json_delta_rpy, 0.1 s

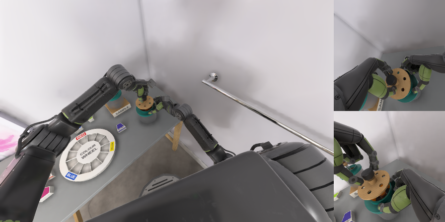R 513 -84 104, 32 76 -57, 93 -38 2, 48, tips 19 3 124, 16 89 125, 6 43 74, -10 40 65, -22 39 59. L 526 -52 183, 0 0 -100, -87 49 0, 36, tips 15 -21 124, 24 -73 126, 7 -73 125, -10 -41 65, -22 -40 59. Base. Camera 91 -26 607, 57 -21 -80, -34 -94 0

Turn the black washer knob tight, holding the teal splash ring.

{"right": {"position": {"x": -0.1, "y": -0.3, "z": -3.5}, "grip": 0.49, "thumb": {"thumb_x": -1.3, "thumb_y": 0.3, "thumb_z": 0.0}}, "left": {"position": {"x": -0.2, "y": 0.3, "z": 0.2}, "rotation": {"roll": -0.1, "pitch": -0.1, "yaw": 11.5}, "ring": {"ring_x": 0.0, "ring_y": -0.1, "ring_z": 1.0}}}
